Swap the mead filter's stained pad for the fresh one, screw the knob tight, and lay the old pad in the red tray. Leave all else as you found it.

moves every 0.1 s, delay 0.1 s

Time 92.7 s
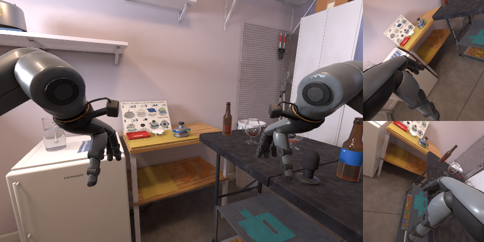C512 R560549352501600500498500600096t517487622i529606624m506607625r482607621e614550276 L454547342501600500501500400096t517513622i529394623m506393625r482393621e388543275 E499512

hold
E499510
E496535
E492569
E489599
E488613
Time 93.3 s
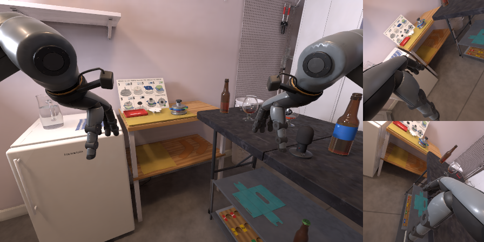C526 R557544354501600500496500600096t517487622i529606624m506607625r482607621e612545279 L451542341501600500504500400096t517513622i529394623m506393625r482393621e387537273 E498525

E488609
E491585
E494551
hold
hold
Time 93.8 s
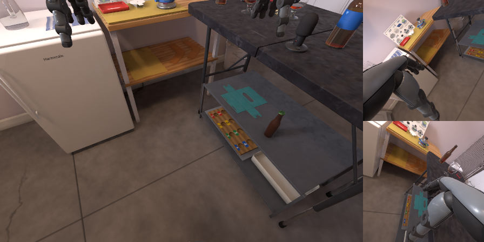C550 R551534360501600500491500600096t517487622i529606624m506607625r482607621e610535288 L446532342501600500509500400096t517513622i529394623m506393625r482393621e385528271 E495550

hold
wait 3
R500499500 L500499500
R500497500 L500497500
R500493500e500493500 L500493500e500493500
R500488500e501487499 L500488500e499487499
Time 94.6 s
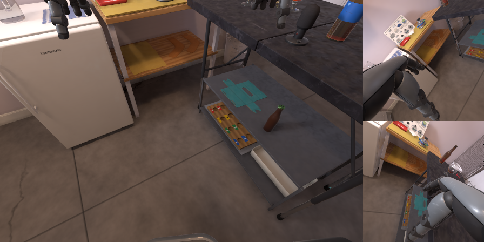C550 R551533360501600500491500600096t517487622i529606624m506607625r482607621e609534289 L445532342501600500509500400096t517513622i529394623m506393625r482393621e385527271 E495550

R500484499e501483499 L500484499e499483499
R500481499e500481500 L500481499e500481500
R500477500e499479501 L500476500e501479501
R500474500e498478502 L500474500e502478502
R500477500e499479501 L500477500e501479501
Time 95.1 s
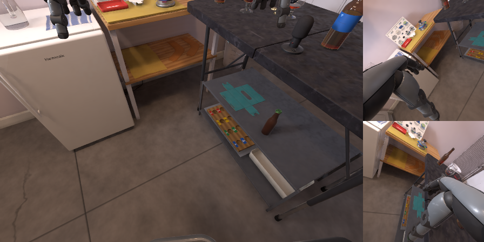C550 R551532360501600500491500600096t517487622i529606624m506607625r482607621e609534289 L445530342501600500509500400096t517513622i529394623m506393625r482393621e385527271 E495550

R500480500e500480500 L500480500e500480500
R500481500e500480500 L500481500e500480500
R500480500e500480500 L500480500e500480500
R500481499e500480500 L500481500e500480500
R500480499e500480500 L500480499e500480500
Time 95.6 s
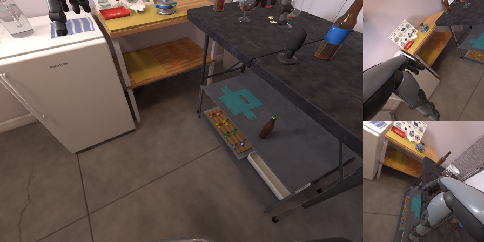C550 R551532360501600500491500600096t517487622i529606624m506607625r482607621e609533289 L445530342501600500509500400096t517513622i529394623m506393625r482393621e385526271 E495550

R500480500e500480500 L500480499e500480500
R500479500e500479500 L500479500e500479500
R500478500e500478500 L500478500e500478500
R500479500e500479500 L500479500e500479500
R500480500e500480500 L500480500e500480500
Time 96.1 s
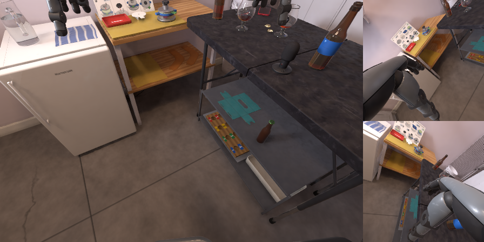C550 R551532360501600500491500600096t517487622i529606624m506607625r482607621e609534289 L445530342501600500509500400096t517513622i529394623m506393625r482393621e385527271 E495550

R500479500e500480500 L500479500e500480500
R500480500e500480500 L500480500e500480500
R500480499e500480500 L500480500e500480500
R500481499e501480499 L500481500e500480500
R500480500e500480500 L500480499e500480500
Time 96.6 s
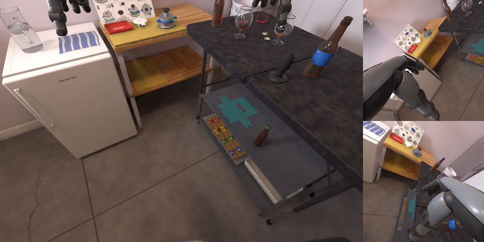C550 R551532360501600500491500600096t517487622i529606624m506607625r482607621e609533289 L445530342501600500509500400096t517513622i529394623m506393625r482393621e385526271 E495550

R500480500e500480500 L500480499e500480500
R500479500e500479500 L500479500e500479500
R500479500e500479500 L500479500e500478500
R500478500e500479500 L500478500e500478500
R500479500e500479500 L500479500e500479500
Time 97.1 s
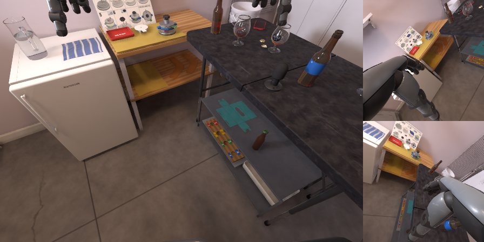C550 R551533360501600500491500600096t517487622i529606624m506607625r482607621e609533289 L445531342501600500509500400096t517513622i529394623m506393625r482393621e385526271 E495550

R500479500e500479500 L500479500e500479500
R500481500e501480499 L500481500e499480499
R500484499e502480498 L500484500e499481498
R500488499e502485498 L500488499e498485498
R500492500e501491499 L500492499e499491499
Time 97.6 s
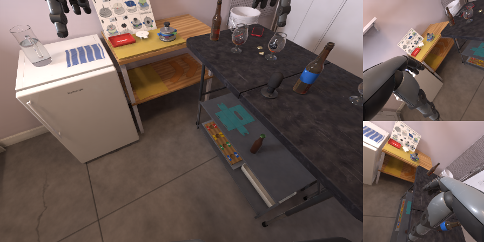C550 R551534360501600500491500600096t517487622i529606624m506607625r482607621e610534288 L445532342501600500509500400096t517513622i529394623m506393625r482393621e385527271 E495550

hold
hold
hold
hold
hold
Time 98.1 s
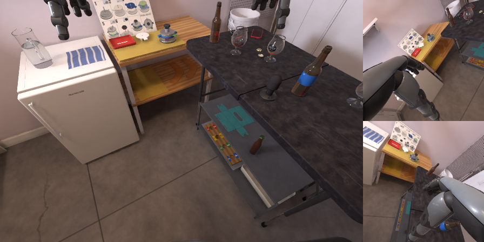C550 R551534360501600500491500600096t517487622i529606624m506607625r482607621e610535288 L445532342501600500509500400096t517513622i529394623m506393625r482393621e385527271 E495550

hold
Rr500498500
Rr502475501
Rr505446485
Rr504441460
Rr502462447
Rr501486465
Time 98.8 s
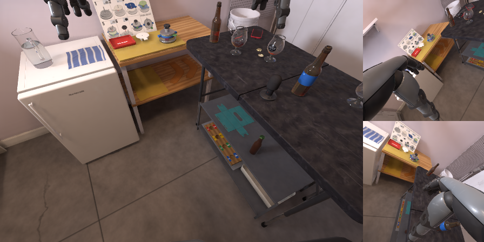C550 R551534360501600500491500600096t517487622i529606624m506607625r487546594e610535288 L445532342501600500509500400096t517513622i529394623m506393625r482393621e385527271 E495550

hold
Rr500500495
hold
Lm500508500r500502501
Rr500500499 Lm500530495r502525501
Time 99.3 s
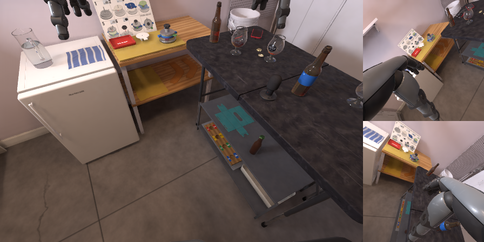C550 R551534360501600500491500600096t517487622i529606623m506607625r487540568e610535288 L445532342501600500509500400096t517513622i529394623m506393625r482393621e385527271 E495550

Li500501500m500553475r505554485
Lm500551455r504559459
Lm500530458r502539447
Lm500510475
hold
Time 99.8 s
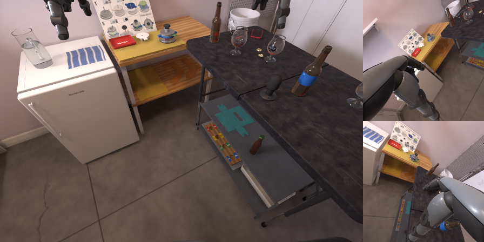C550 R551534360501600500491500600096t517487622i529606624m506607625r487540567e610535288 L445532342501600500509500400071t517513622i529395624m506455577r487460572e385527271 E495550

Lr500500495
hold
L501500500500500499500
L504501500500499497500
L508501500500499494500
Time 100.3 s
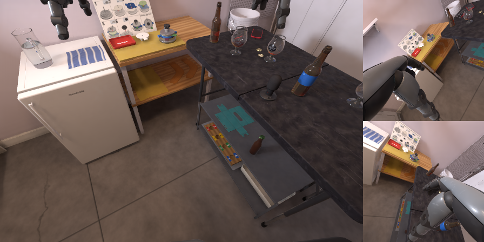C550 R551534360501600500491500600096t517487622i529606623m506607625r487540567e610535288 L446532342502600500509500400071t517513622i529395624m506456575r487460567e385528271 E495550

L511502500499498492500
L515502499498497489500
L519502499498497485500
L522502498497496482500e499505501
L524501498496494479500
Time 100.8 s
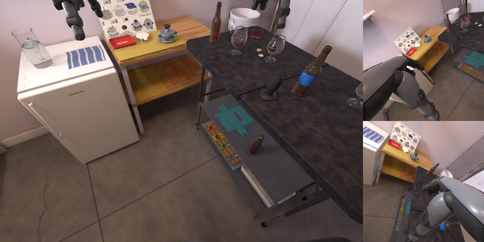C550 R551534360501600500491500600096t517487622i529606624m506607625r487540567e610535288 L456533341526597497514493401071t517513622i529395624m506456575r487460567e385531272 E495550

L526498497494493477500
L528496496492492474500
L530493495489491471500e499510502
L530491494486490469500
L528487494484489467500
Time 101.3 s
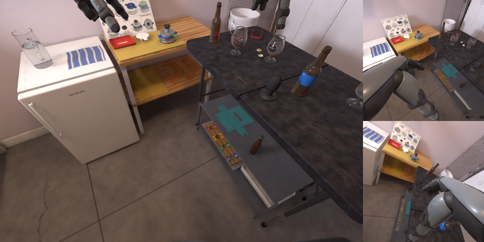C550 R551534360501600500491500600096t517487622i529606624m506607625r487540567e610535288 L471530339565575490520471407071t517513622i529395624m506456575r487460567e385536274 E495550

L526483495480488465500
L523480495476487464500
L519477497472487463500e498515500
L515474499468487461500
L509472502464487461500
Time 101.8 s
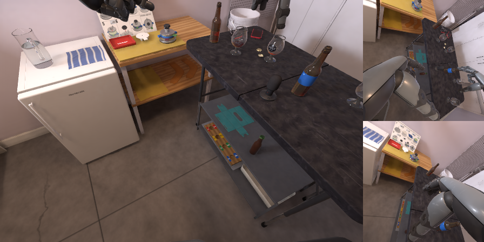C550 R551534360501600500491500600096t517487622i529606623m506607625r487540567e610535288 L485518337599513492504425435071t517513622i529395624m506456575r487460567e384545275 E495550

L501472505460488461500
L494472509456489460500
L488475513453491460500
L483478517451494460500
L479484520449496459500
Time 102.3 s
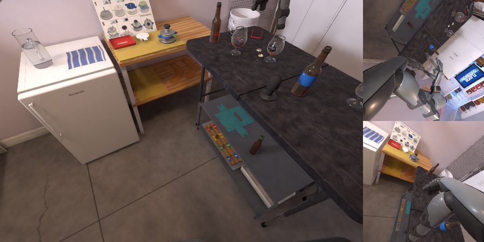C550 R551534360501600500491500600096t517487622i529606624m506607625r487540567e610535288 L482500343581450531447415503071t517513622i529395624m506456575r487460567e384555274 E495550

L480490523447498458500
L491498524449498459500
L503506524454497463500
L510515522459496467500
L512522520460496468500
